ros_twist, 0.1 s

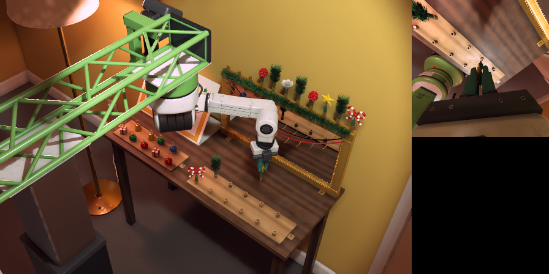R 699 -83 208, 0 0 -100, 80 -60 0, 13. Base. Camera -389 -743 1545, 55 48 -69, 65 -76 0

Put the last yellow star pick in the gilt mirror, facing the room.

twist: {linear: {x: 0.107, y: 0.161, z: 0.211}, angular: {x: -0.01, y: 0.02, z: 0.32}}
gripper: {position: 0.001}
cmd_vel: {linear: {x: 0.000, y: 0.000}, angular: {z: 0.00}}
